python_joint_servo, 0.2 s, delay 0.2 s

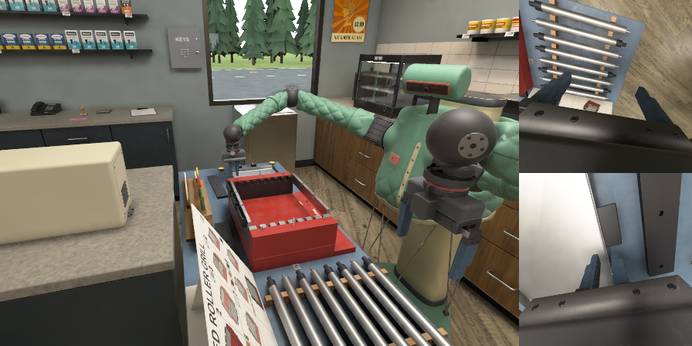R joints 115 55 -123 99 -78 76 129, 797 -393 42, 0 0 -100, 100 -1 0, 20. L joints 143 77 -123 104 105 -105 26, 632 584 284, 0 0 -100, 0 100 0, 110. Torso joints 492. Base. Camera 1038 898 613, -26 -88 -40, -96 28 0
right.servo_j([2.008, 0.957, -2.144, 1.723, -1.358, 1.328, 2.246])
right.gripper.move(0.020)
left.servo_j([2.502, 1.342, -2.151, 1.821, 1.838, -1.840, 0.457])
left.gripper.move(0.110)
torso.move(0.492)
base.move(0.000, 0.000, 0.000)

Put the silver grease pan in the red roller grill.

right.servo_j([1.998, 0.956, -2.146, 1.722, -1.364, 1.319, 2.248])
